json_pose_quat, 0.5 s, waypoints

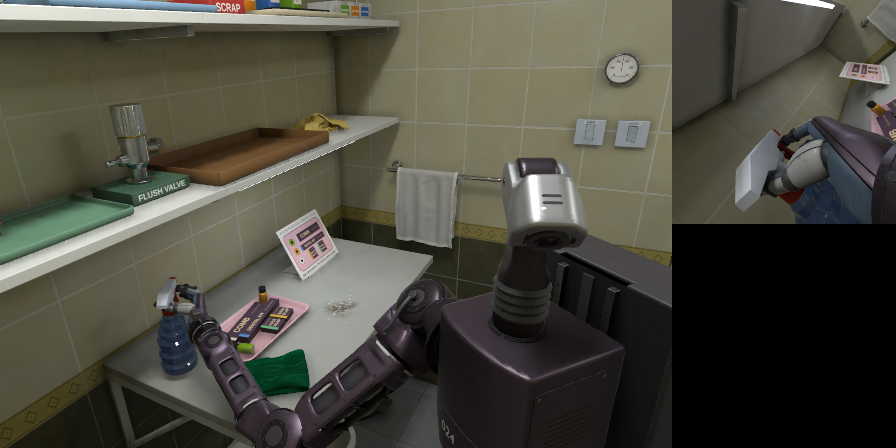R 475 -616 1040, 79 -60 13, -61 -79 11, 58, tips 19 9 107, 21 69 109, 8 90 104, -15 90 102, -24 52 92. Base. Camera 429 375 1564, -32 -87 -37, -93 37 -4
{"arm": {"position": [0.475, -0.616, 1.040], "rotation": [0.277, 0.635, -0.174, 0.700], "gripper": 0.058, "thumb": [0.019, 0.009, 0.107], "index": [0.021, 0.069, 0.109], "middle": [0.008, 0.090, 0.104], "ring": [-0.015, 0.090, 0.102], "little": [-0.024, 0.052, 0.092]}, "base": [0.000, 0.000, 0.000]}

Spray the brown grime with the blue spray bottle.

{"arm": {"position": [0.473, -0.616, 1.021], "rotation": [0.276, 0.638, -0.171, 0.699], "gripper": 0.043, "thumb": [0.022, 0.025, 0.107], "index": [0.019, 0.052, 0.108], "middle": [0.008, 0.091, 0.104], "ring": [-0.015, 0.089, 0.102], "little": [-0.022, 0.045, 0.090]}}
